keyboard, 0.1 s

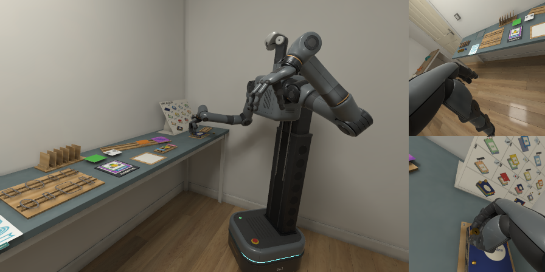R -79 422 1603, 0 100 -2, -60 2 80, 11, tips 17 33 123, 25 62 124, 6 60 124, -13 42 57. L 215 81 690, 0 100 0, 97 0 25, 96, tips 17 13 122, 29 -106 123, 6 -107 125, -18 -107 121. Base. Camera 1257, 1 27 96, 100 -3 0

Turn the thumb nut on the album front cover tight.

R> e7 x11 thumb 1 2 -2 index 0 -1 0 middle 0 -1 -1
